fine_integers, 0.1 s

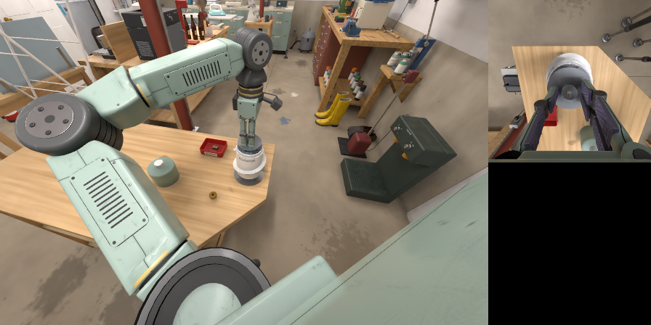R 591 -242 201, 0 -1 -100, -75 66 0, 40. Base. Camera 226 -36 548, 59 -30 -75, -45 -89 0
59090,-24187,20077,12980,-28594,83,4011,0,0,0

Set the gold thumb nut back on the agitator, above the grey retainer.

59090,-24187,21776,13105,-28537,83,4413,-4,-14,0
